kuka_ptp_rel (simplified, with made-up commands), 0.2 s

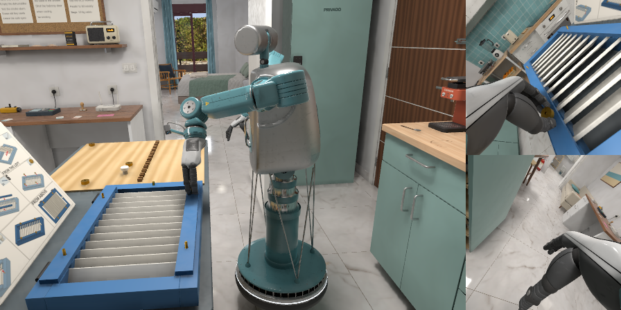R joints 27 111 -79 143 -10 -32 102, 262 -394 795, -8 0 -100, 100 0 -8, 96, tips 15 -12 123, 21 106 124, 4 106 125. L joints 69 116 -70 122 62 -89 114, 264 623 950, 1 0 -100, 20 -98 0, 21, tips 15 -27 125, 21 -63 126, 4 -63 126. Torso joints 247. Base. Camera 20 1445 1340, 14 -93 -33, -99 -14 -2

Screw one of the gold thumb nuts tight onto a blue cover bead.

R: PTP_REL {A1 -0.18, A2 -0.12, A3 0.39, A4 -0.05, A5 0.50, A6 -0.06, A7 -0.32}
L: PTP_REL {A1 0.75, A2 5.71, A3 -3.30, A4 2.54, A5 -2.81, A6 13.66, A7 -14.67}
L: GRIP(5.4)
L: SET_thumb({thumb_x 0.7, thumb_y -9.0, thumb_z -1.7})
L: SET_index({index_x 0.2, index_y 6.4, index_z -1.6})
L: SET_middle({middle_x -0.1, middle_y -0.7, middle_z -0.6})
